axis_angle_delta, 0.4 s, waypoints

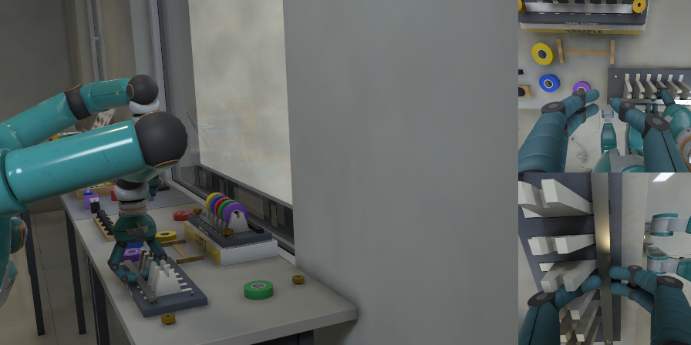R 395 -29 28, -1 -1 -100, -100 -1 1, 10, tips 0 -13 130, 12 14 131, -12 14 131. L 471 132 193, 0 1 -100, -2 -100 -1, 15, tips 0 17 146, 12 -16 147, -12 -16 147. Base. Camera 182 -1313 487, 36 91 -18, 92 -38 -6

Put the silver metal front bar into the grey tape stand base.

right position: 0.0 -0.1 0.4; gripper: 0.0; thumb: 0.0 1.5 -1.1; index: 0.0 -1.2 -0.6; middle: 0.0 -1.2 -0.6
left position: 0.0 0.0 0.0; gripper: 1.6; thumb: 0.0 0.0 0.0; index: 0.0 0.0 0.0; middle: 0.0 0.1 0.0
base: 0.0 0.0 0.0
